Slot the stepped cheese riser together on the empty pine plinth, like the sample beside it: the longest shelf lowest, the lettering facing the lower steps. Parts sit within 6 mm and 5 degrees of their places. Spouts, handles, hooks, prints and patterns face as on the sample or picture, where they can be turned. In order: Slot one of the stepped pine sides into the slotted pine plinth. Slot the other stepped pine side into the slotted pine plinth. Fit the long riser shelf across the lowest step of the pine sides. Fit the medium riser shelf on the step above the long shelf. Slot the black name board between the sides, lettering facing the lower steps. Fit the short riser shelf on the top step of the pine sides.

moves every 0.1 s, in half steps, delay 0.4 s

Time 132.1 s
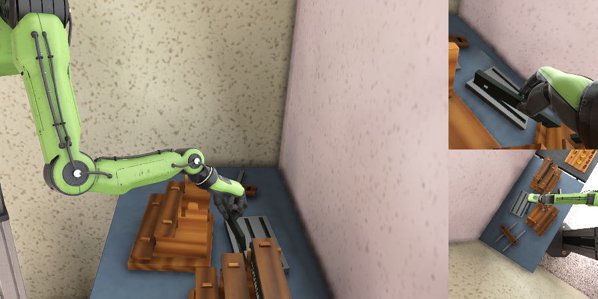C527 R509665483514599495594488530006t515534624i523555625m505555625r490542556e421610433

R421438509502478494500
R421444509504478495500
R430452508504480498500
R441464506503484500500
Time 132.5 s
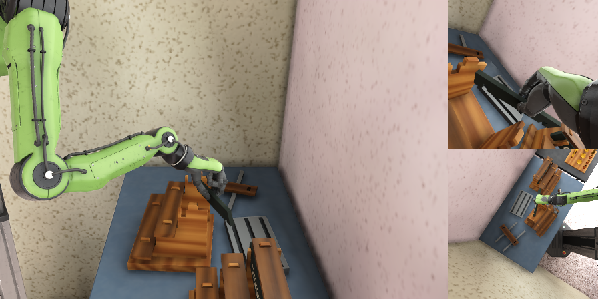C527 R495648483523597496587481546006t515534624i523555625m505555625r490542556e413604418

R458476504503488500500
R473484503
R486492502502498501500
hold
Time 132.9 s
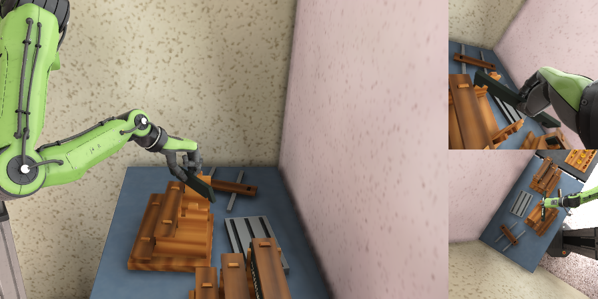C527 R479636485527596502578477558006t515534624i523555625m505555625r490542556e407595407

hold
hold
B500500503
B500500512
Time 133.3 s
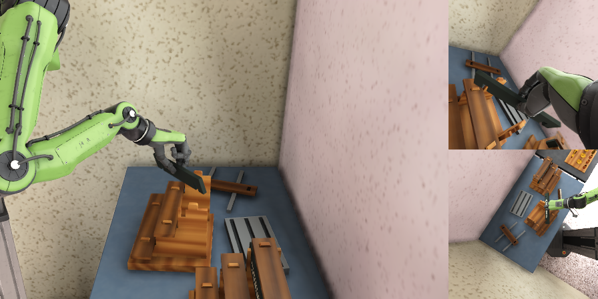C527 R473632486526596505575476562006t515534624i523555625m505555625r490542556e405592404

R500500500 B500500526
B500500540
R500500503498498499500 B500500551
B500500561
R499500502500500500500 B500500568
